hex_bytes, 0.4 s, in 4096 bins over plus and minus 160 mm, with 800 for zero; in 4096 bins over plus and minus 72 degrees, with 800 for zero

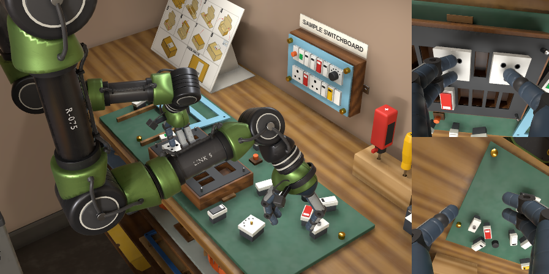R 134 841 847, 0 100 0, -91 0 42, 56, tips 0 -37 146, 12 36 147, -12 36 147. L -125 920 1216, 2 100 -3, -55 4 84, 59, tips 0 38 144, 12 -37 147, -12 -37 147. Base. Camera 1006, -3 59 81, 100 6 0

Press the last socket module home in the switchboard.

7FC7FB8038008008008D48008008008008008008008008007C97EF7167FF7FA7FD8D08007F4807800811800800812800800800800
